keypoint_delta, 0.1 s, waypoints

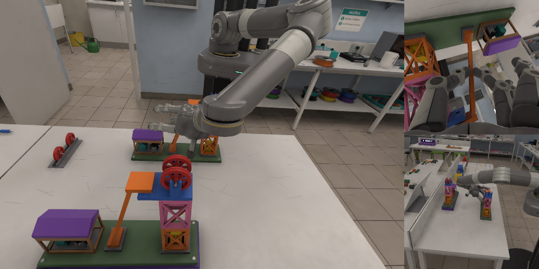R -38 382 557, -36 62 70, -91 -39 -12, 1, tips 0 -14 175, 30 95 176, 0 10 178, -30 95 176. Camera 521, 5 59 81, 100 -8 0

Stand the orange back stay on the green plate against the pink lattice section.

R500503502496499497505503499t500499500i500500500m500501500r500500499
